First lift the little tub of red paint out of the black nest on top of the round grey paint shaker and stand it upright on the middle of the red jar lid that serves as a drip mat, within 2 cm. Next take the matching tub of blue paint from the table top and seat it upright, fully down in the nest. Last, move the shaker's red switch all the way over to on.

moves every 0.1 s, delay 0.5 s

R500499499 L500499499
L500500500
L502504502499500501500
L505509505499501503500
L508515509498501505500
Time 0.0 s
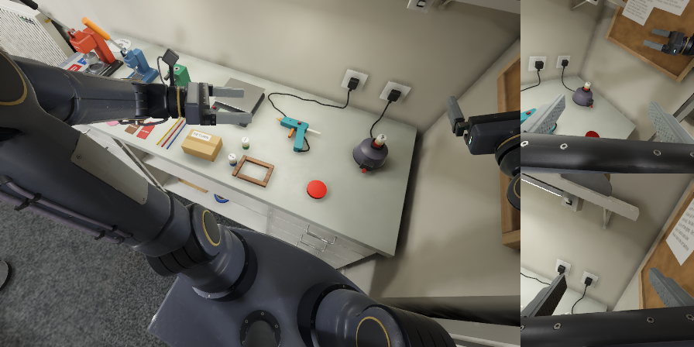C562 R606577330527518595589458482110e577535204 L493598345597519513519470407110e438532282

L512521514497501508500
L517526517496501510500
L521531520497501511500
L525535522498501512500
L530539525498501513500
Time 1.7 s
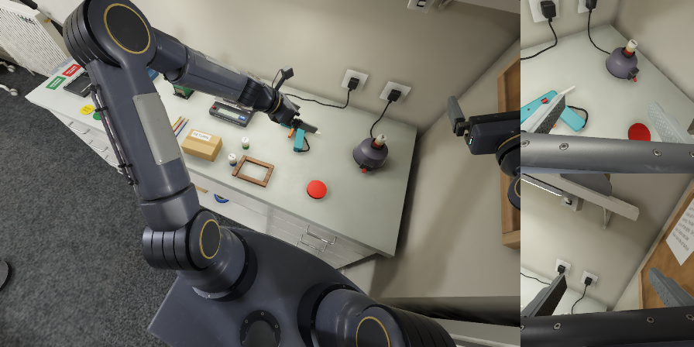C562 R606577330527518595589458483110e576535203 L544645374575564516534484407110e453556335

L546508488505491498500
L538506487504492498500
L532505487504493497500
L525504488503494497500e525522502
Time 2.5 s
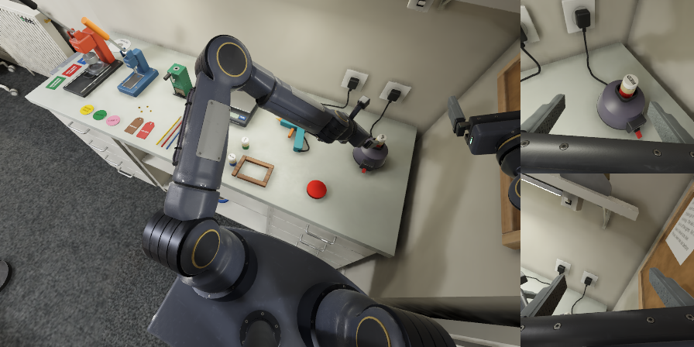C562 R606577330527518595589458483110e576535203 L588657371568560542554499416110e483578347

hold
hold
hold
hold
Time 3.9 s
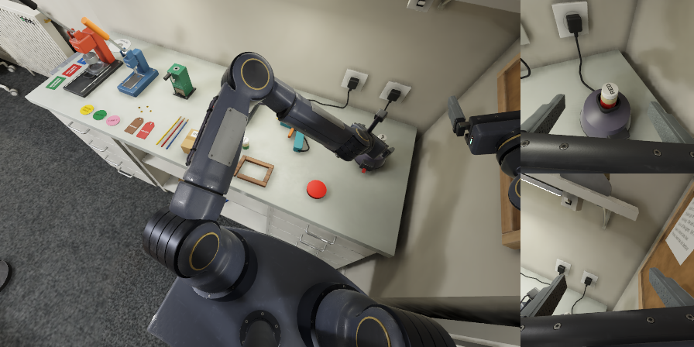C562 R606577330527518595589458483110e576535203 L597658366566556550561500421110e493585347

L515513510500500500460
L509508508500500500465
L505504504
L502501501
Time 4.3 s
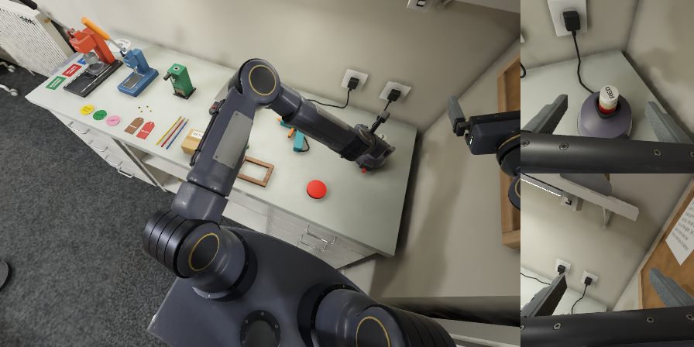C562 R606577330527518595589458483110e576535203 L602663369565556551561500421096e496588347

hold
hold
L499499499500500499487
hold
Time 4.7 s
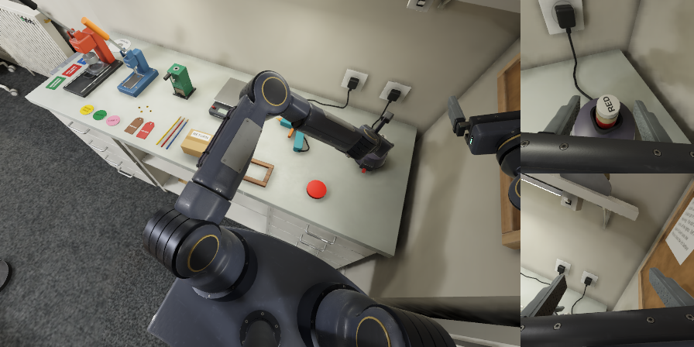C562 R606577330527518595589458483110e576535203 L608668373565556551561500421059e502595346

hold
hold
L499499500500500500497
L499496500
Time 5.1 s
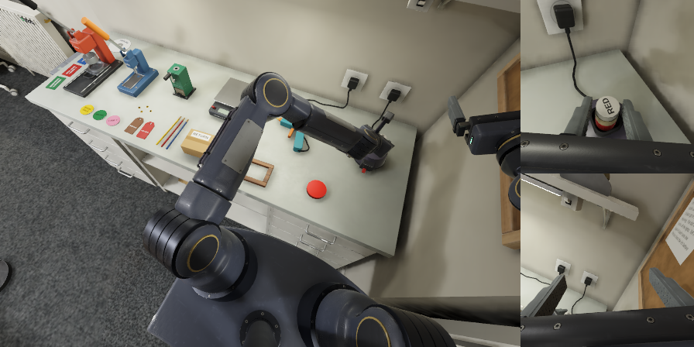C562 R606577330527518595589458483110e576535203 L608668373565556551561500421029e502595346

L499491500
L499483499
L499476499
L499477499
L499482500
L499490500
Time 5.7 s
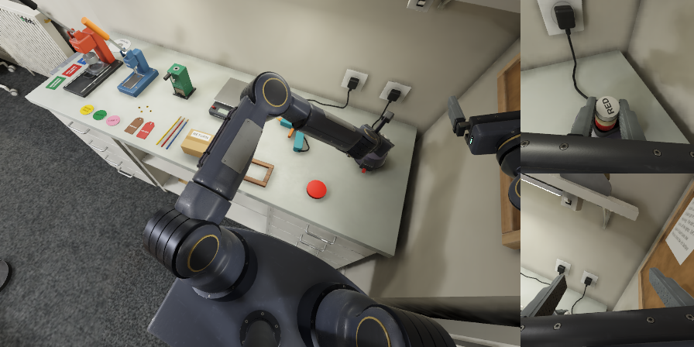C562 R606577330527518595589458483110e576535203 L608667373566556551561500421029e502595346

hold
hold
hold
L492501495
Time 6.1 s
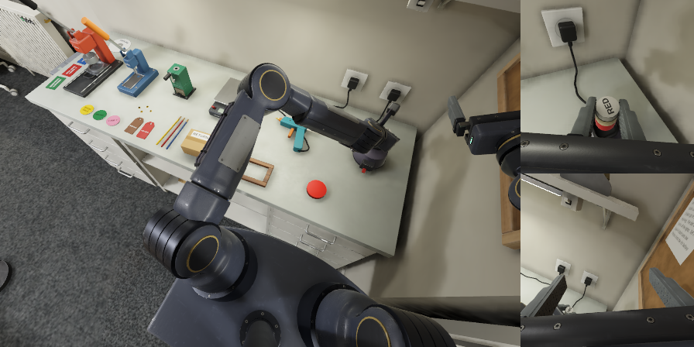C562 R606577330527518595589458483110e576535203 L608658373566556551561500421029e501588345

L484504490500499500500
L472508483
L463512477501499500500
L456513472
L454513470500499500500
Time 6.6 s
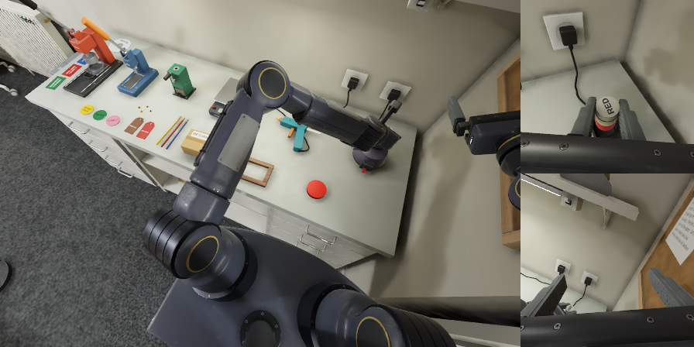C562 R606577330527518595589458483110e576535203 L608657373566556551561500421029e500587345

L453512471500498500500
L453512470
L452513469500499500500
L453514470500499500500
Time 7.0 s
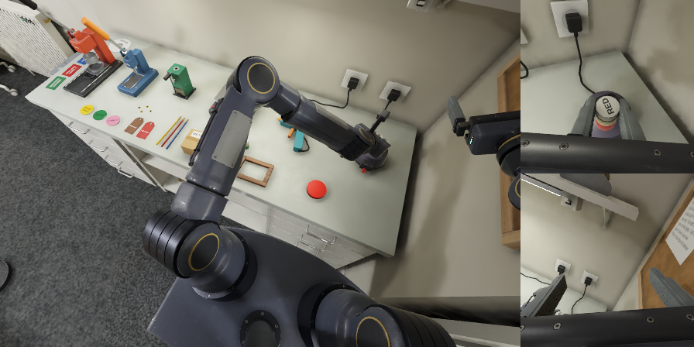C562 R606577330527518595589458483110e576535203 L596662365565556552562500422029e491587349

L455517472500498500500
L457521473
L465524477
L475524483
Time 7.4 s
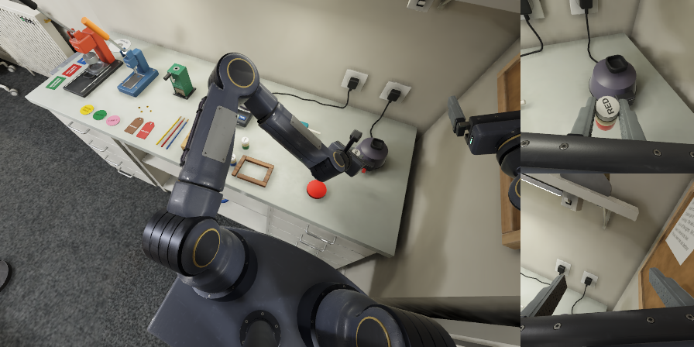C562 R606577330527518595589458483110e576535203 L576667352564556553564500423029e481589352

L486522491
L494518496
L498512499500499500500
L499506500
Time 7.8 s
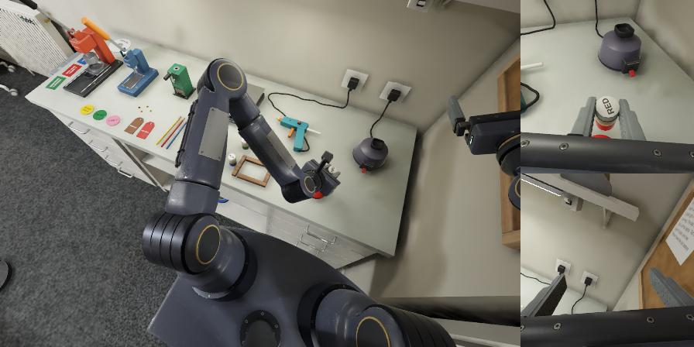C562 R606577330527518595589458483110e576535203 L559673342563555554565500424029e477595355

hold
L500500499
hold
hold
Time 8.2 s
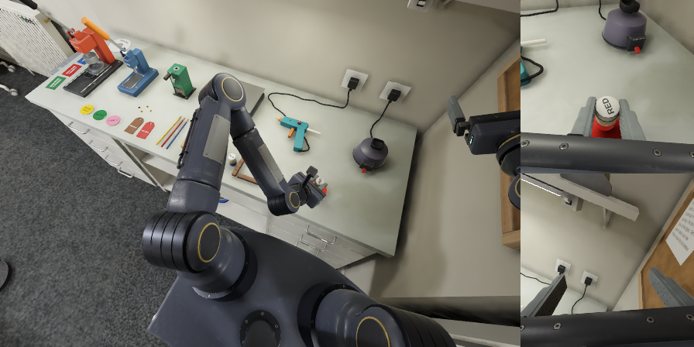C562 R606577330527518595589458483110e576535203 L552683338563555554565500424029e477605356

hold
hold
L499499500500500500515
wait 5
L500496499500500500512
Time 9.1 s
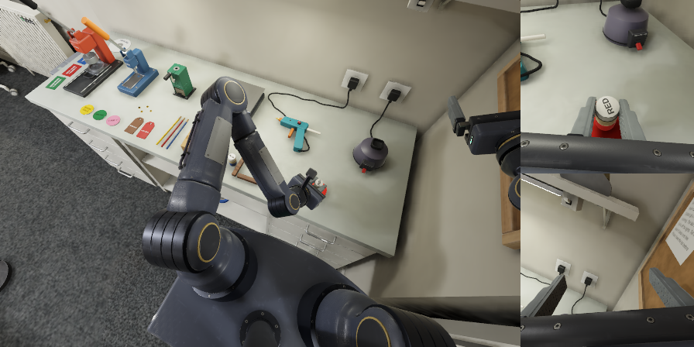C562 R606577330527518595589458483110e576535204 L552684338563556555566500424029e477606356

L500491499
L495483500
L487475502500499500500e488474498
L475474505500497500500
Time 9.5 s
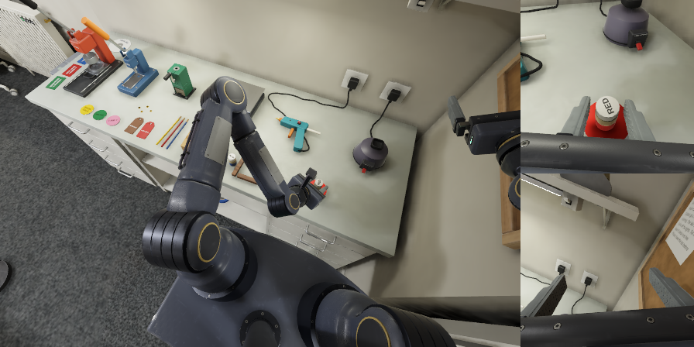C562 R606577330527518595589458483110e576535203 L552684338563556555566500424044e477606356

L462479508500495500500
L452486511500494500503
L448491512500494500500
L447495512500493500504
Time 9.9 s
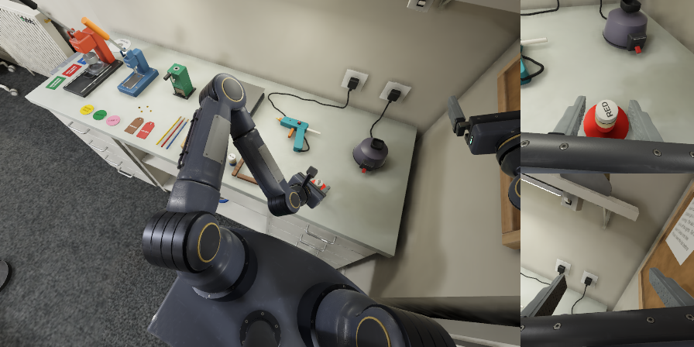C562 R606577330527518595589458483110e576535203 L551679338563556555566500425056e474600356

L447498511500493500500e453488489
L446500512500493500500e451486485
L447500512500494500500e450485479
L446500512500494500500e450483474
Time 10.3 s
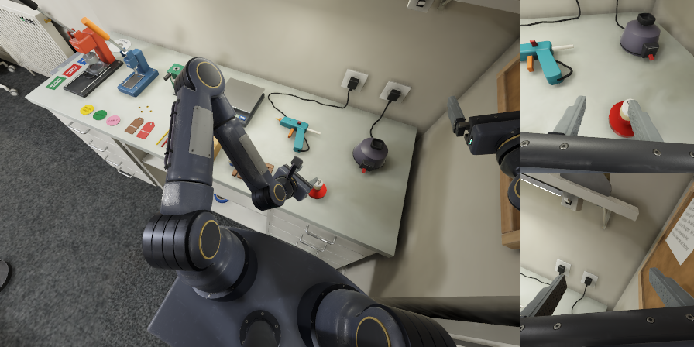C562 R606577330527518595589458483110e576535204 L534672342558556559571500429056e457591355

L445500511500493500500e453480470
L446502512500493500503
L447506512500493500500
L450511511500494501500
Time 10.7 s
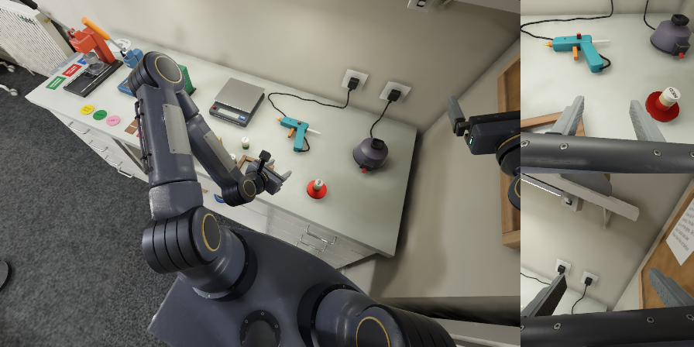C562 R606577330527518595589458483110e576535204 L515671346553556563577500436060e441587351

R500500499 L453517509500494501500
L461517508501495500500
L473513505500496500500
L485506503
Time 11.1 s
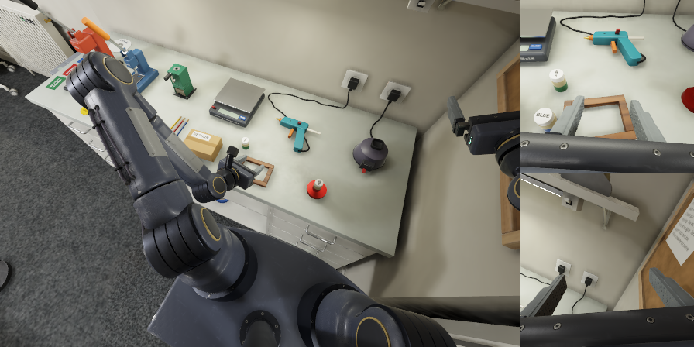C562 R606577330527518595589458483110e577535204 L492672352547556568583499444060e421579339

L494502501500499500500
hold
hold
hold
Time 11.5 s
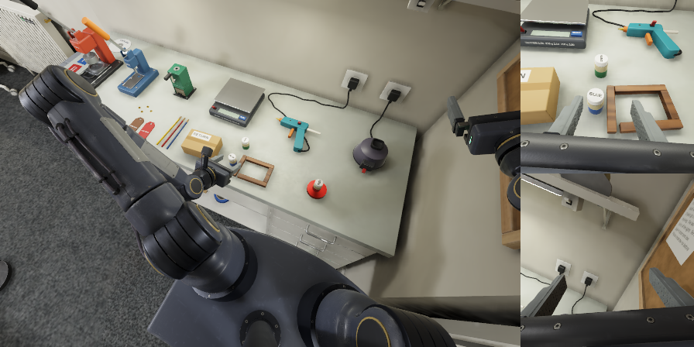C562 R606577330527518595589458483110e577535204 L471679357540556572587500451063e407580327

hold
L501499499
L502499499
hold
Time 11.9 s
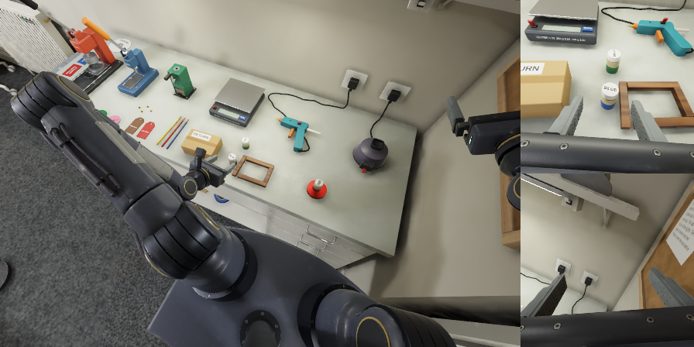C562 R606577330527518595589458483110e577535204 L468680357539556573588500453063e406580327

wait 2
L503502502500500500492
L506506507501500500481e506508511
L509511513
L511514516500500500476
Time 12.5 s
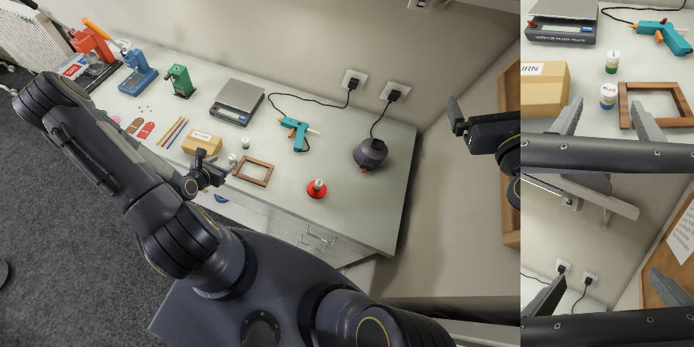C562 R606577330527518595589458483110e577535204 L469680357539556573588500453063e406580327

L511514516
L509511514
L506507510
L503504505
hold
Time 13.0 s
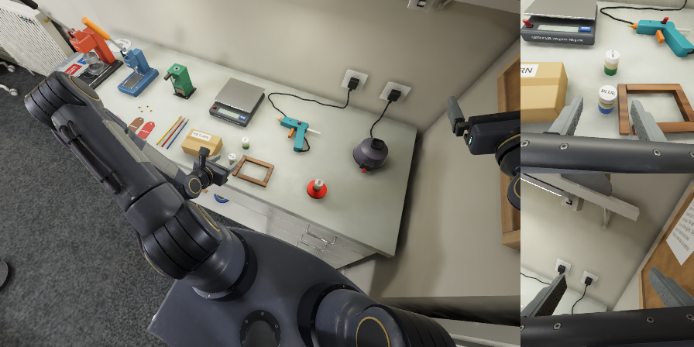C562 R606577330527518595589458483110e577535204 L472683361539556573588500452060e409585332

hold
L500499499501500500487
hold
hold
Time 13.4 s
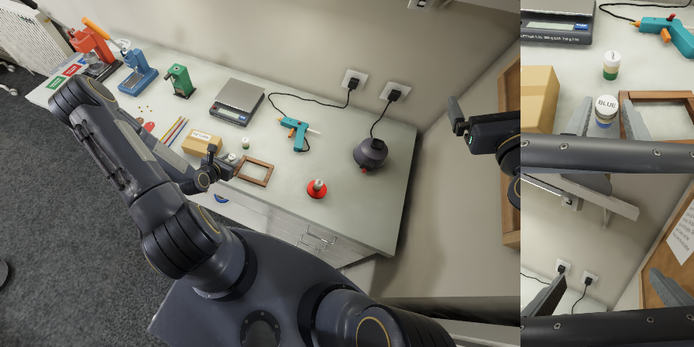C562 R606577330527518595589458483110e577535204 L475688367539556573588500452039e412589336

hold
L500499499
L500496499
L500492499
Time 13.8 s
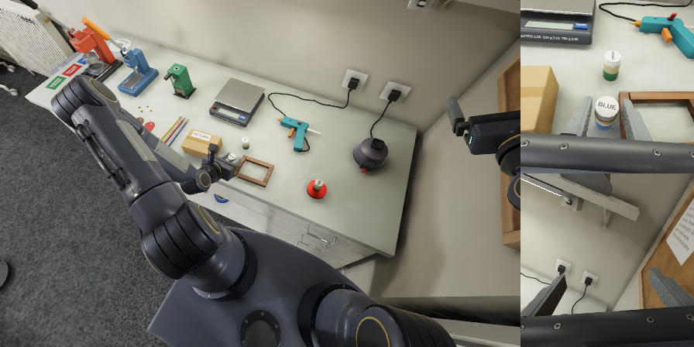C562 R606577330527518595589458483110e577535204 L475688367539556573588500452039e411590336

L500483499
L500474499
L500467499
L500465499
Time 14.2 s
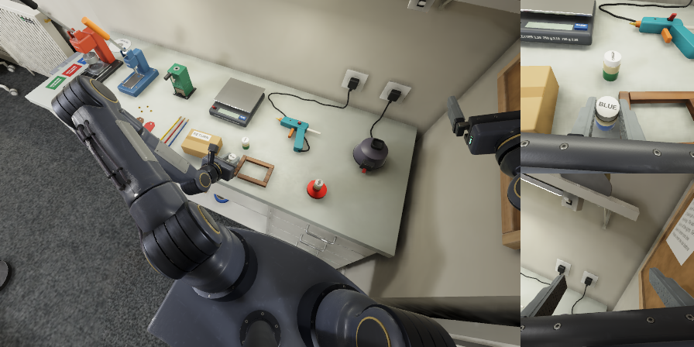C562 R606577330527518595589458483110e577535204 L475688367539556573588500452028e411589336

L500471499
L500481499
L500490499500500500500
hold
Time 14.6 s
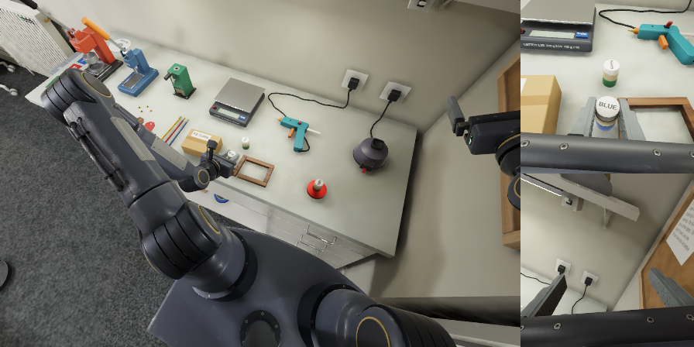C562 R606577330527518595589458483110e577535204 L475680367539556573588500453028e413578332

hold
hold
hold
hold
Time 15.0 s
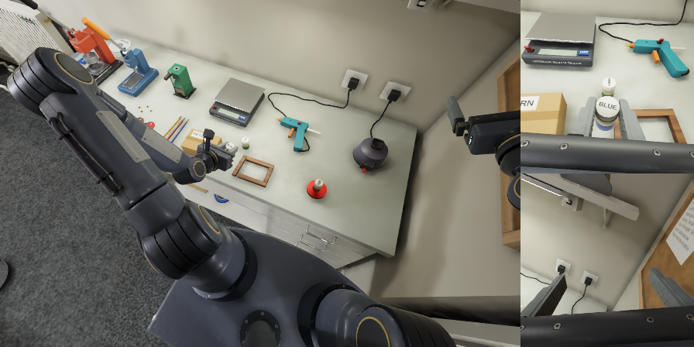C562 R606577330527518595589458483110e577535204 L475669367539556573588500452028e415568326

L500499500
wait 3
L507499499
L516499500
L531497501500502500500e521503520
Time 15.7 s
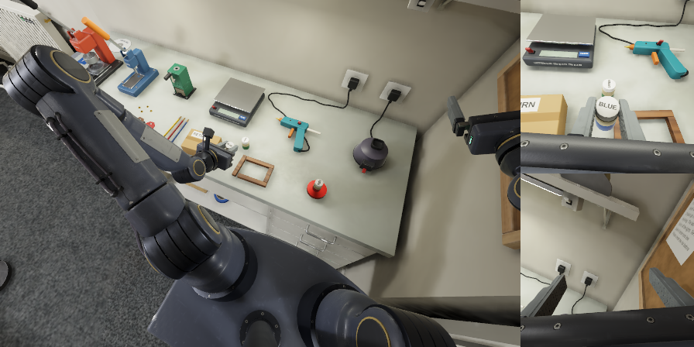C562 R606577330527518595589458483110e577535204 L475669367539556573588500453028e415568326

L543496502e531504526
L550496502500502500500e536506528
L552496501500502500500e538507526
L553495501500503500500e541505523
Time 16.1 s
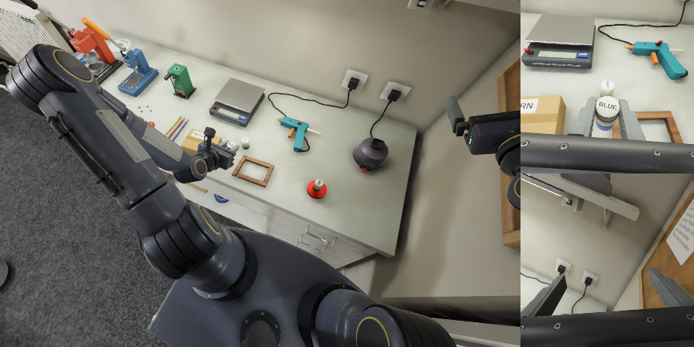C562 R606577330527518595589458483110e577535204 L478669368539556573588500452028e416569328

L554495502500503500500
L554495502
L552495501500502500500
L552495501500503500500
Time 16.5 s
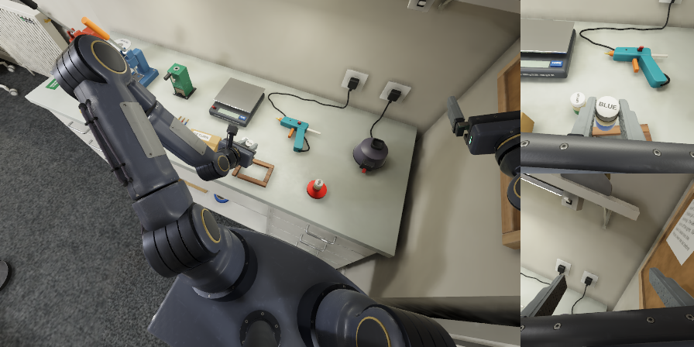C562 R606577330527518595589458483110e577535204 L495668368541556572587500450028e426570336

L552495502500503500500
L553495502500503500500
L552496502
L553496502500502499500
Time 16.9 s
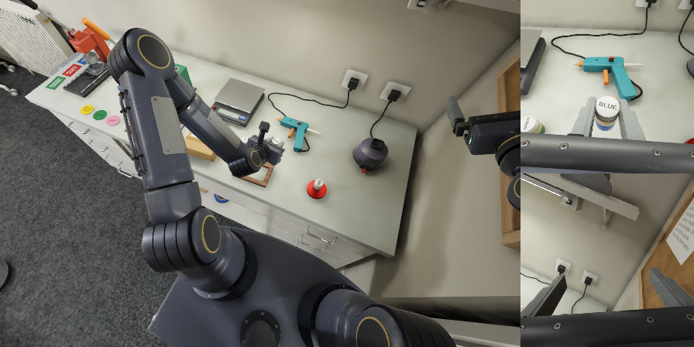C562 R606577330527518595589458482110e576535204 L518666369544556570585500447028e444572345

R499499499 L552495502500503499500
L550495502500503500500
L552495501501503500500
L553495501501502500500
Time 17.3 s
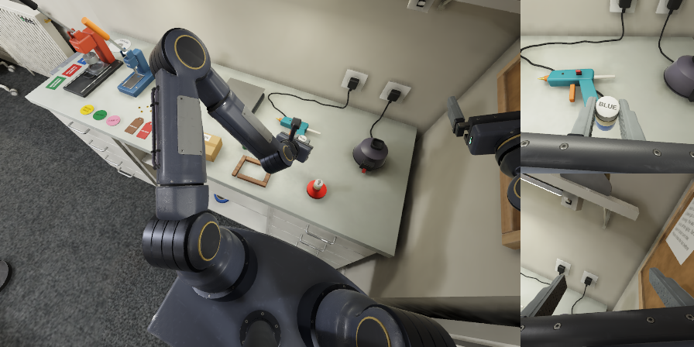C562 R606577330527518595589458482110e576535204 L540665370546556568583500444028e461574348

L552495502500502500500
L552495502500503500500
L550495502500503499500
L552495502500503499500
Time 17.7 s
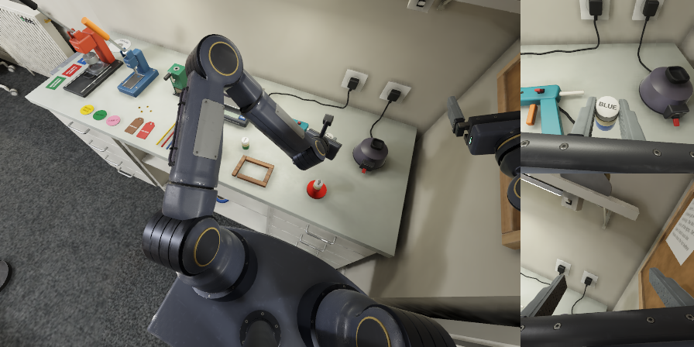C562 R606577330527518595589458483110e576535204 L563663371549556567581500441028e477577349

L550496502
L541500501500502500500
L531504501
L516505502
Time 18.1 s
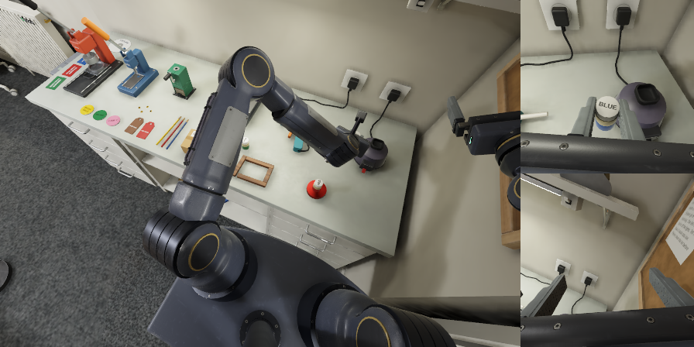C562 R606577330527518595589458482110e576535204 L588662372551556565578500438028e496582345

L506505500
L499503500
hold
hold
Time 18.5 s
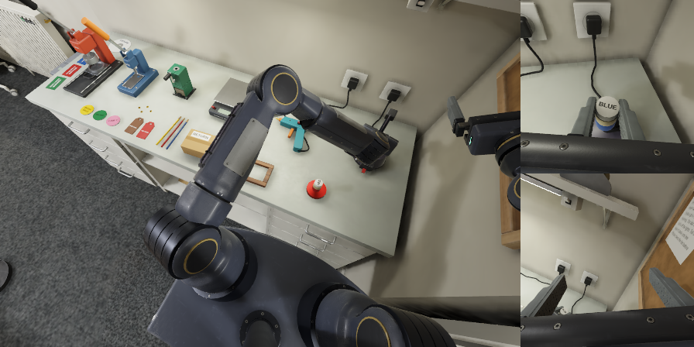C562 R606577330527518595589458482110e576535204 L606662373553556563577500436028e508588340

hold
hold
hold
hold
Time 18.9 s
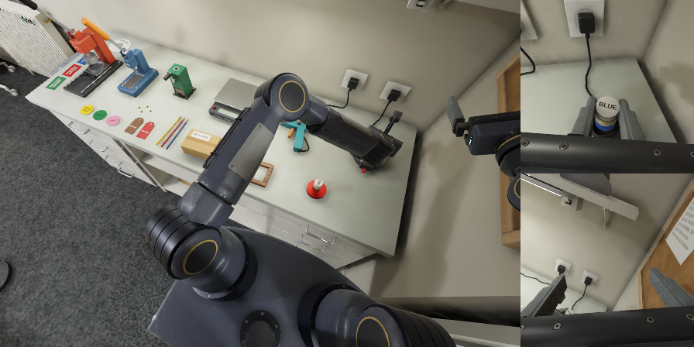C562 R606577330527518595589458483110e576535203 L608664373553556563577500436028e510590340

hold
L498498500
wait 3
L499501499
L499502499
L499503499
L499503500
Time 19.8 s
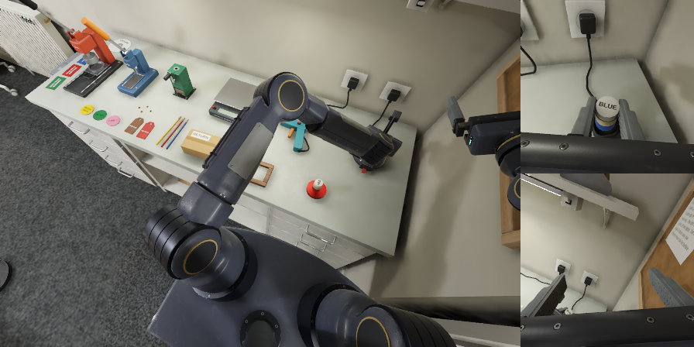C562 R606577330527518595589458483110e576535203 L608663373553556563577500436028e510590340

L499504500
L498504500
L498504499
L499504499
L499504499
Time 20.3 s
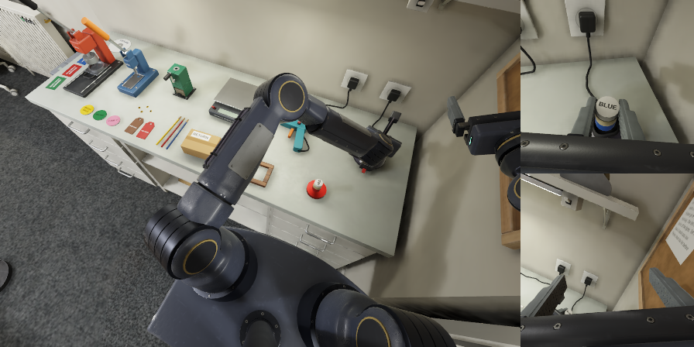C562 R606577330527518595589458483110e576535203 L608665373553556563577500436028e510591340

L499503500
L499502500
hold
hold
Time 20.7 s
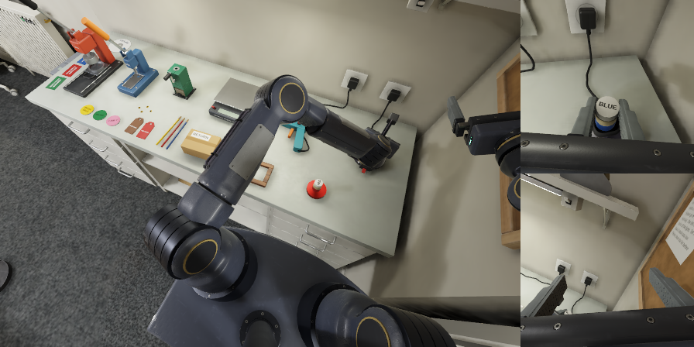C562 R606577330527518595589458483110e576535203 L608667373553556563577500436028e510592340

hold
L499500499500500500516
hold
hold
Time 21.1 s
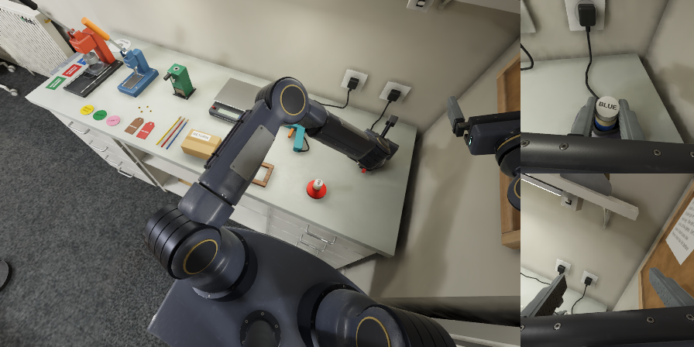C562 R606577330527518595589458483110e576535204 L608668373553556563577500436028e511593340

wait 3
L497496498500500500503
L494493495
L490490489500500499496
L486489481500499499500
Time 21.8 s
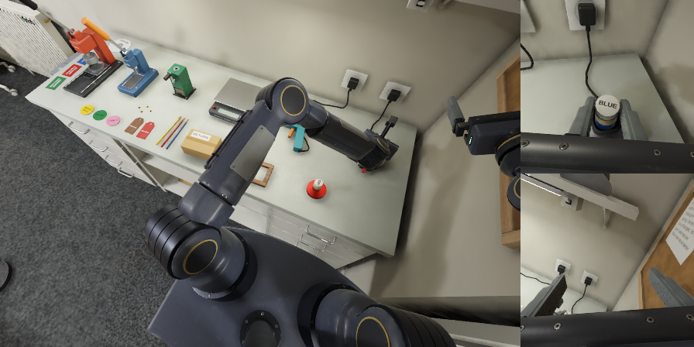C562 R606577330527518595589458483110e576535204 L608669373553556564577500436044e511593340

L483496475501497500492e500488496
L483510471502494499500
L485524470502492499489
L485533469502490499500
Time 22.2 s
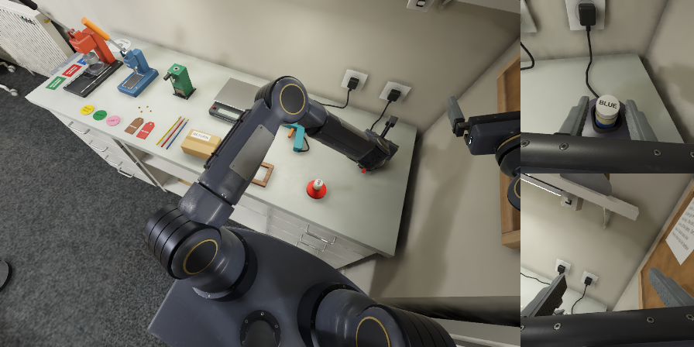C562 R606577330527518595589458483110e576535203 L607667372553556564577500436047e510592340

L485534470503490498500
L485535470503490498500
L488529474502491498500
L492519483501494499500
